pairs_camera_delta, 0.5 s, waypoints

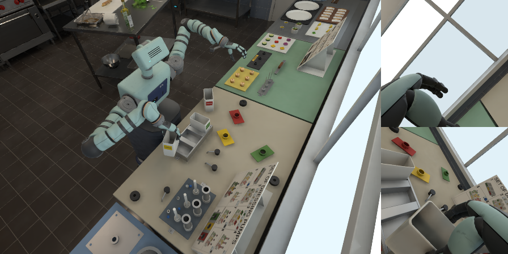R -97 47 1052, -2 66 75, 98 17 -13, 53, tips 13 6 104, 20 71 105, 5 71 105. L 289 -410 1247, 53 74 41, -65 5 76, 63, tips 13 -2 105, 20 -77 106, 6 -78 105. Base. Camera 1019, -7 -64 -77

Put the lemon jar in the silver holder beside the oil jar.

R: position x=+58 y=-49 z=+48 rotation rx=-3.9 ry=-31.3 rz=-35.3 grip=-15 thumb thumb_x=+1 thumb_y=+22 thumb_z=-3 index index_x=-1 index_y=-13 index_z=-1 middle middle_x=+0 middle_y=-11 middle_z=-2 | L: position x=+0 y=+0 z=+0 grip=+1 thumb thumb_x=+0 thumb_y=+0 thumb_z=+0 index index_x=+0 index_y=+0 index_z=+0 middle middle_x=+0 middle_y=+0 middle_z=+0 | base forward=+0 left=+0 turn_left=+0.0
